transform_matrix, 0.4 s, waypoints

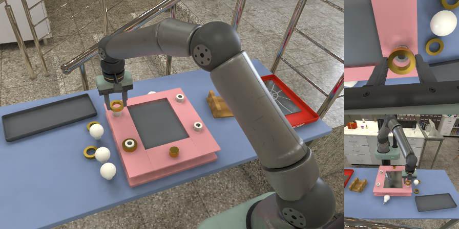R 608 264 972, 0 0 -100, 3 100 0, 47. Base. Camera -72 414 1626, 62 -34 -71, -41 -91 8
matrix: -1.000 0.031 0.001 0.608 0.031 1.000 -0.002 0.264 -0.001 -0.002 -1.000 0.972; gripper: 0.047
base: 0.000 0.000 0.000

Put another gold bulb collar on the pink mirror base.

matrix: -0.999 0.032 0.001 0.608 0.032 0.999 -0.003 0.265 -0.001 -0.002 -1.000 0.955; gripper: 0.037
